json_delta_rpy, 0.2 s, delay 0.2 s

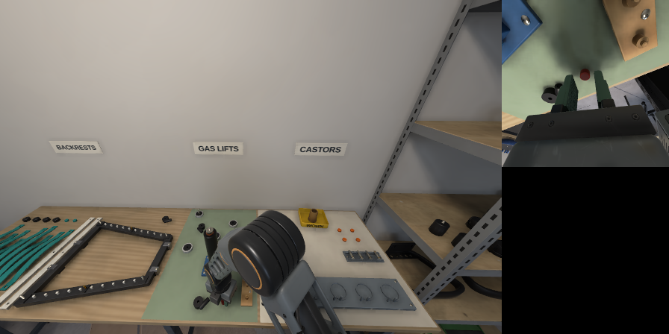R 333 277 40, 1 0 -100, -38 -93 -1, 30. Base. Camera 31 169 766, 87 2 -49, 2 -100 0

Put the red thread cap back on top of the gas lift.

{"arm": {"position": {"x": 0.0, "y": 1.1, "z": -11.5}}}
